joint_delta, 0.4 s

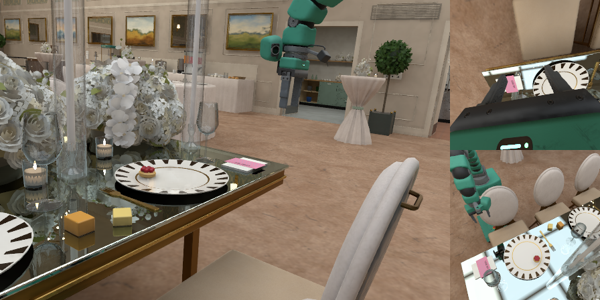R joints 9 14 2 13 -2 28 -14, 644 -124 251, 3 0 -100, -6 100 0, 78. Torso joints 238. Camera 241 805 334, 53 -82 -23, -83 -56 7

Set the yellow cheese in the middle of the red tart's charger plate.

R437495488527537450471500
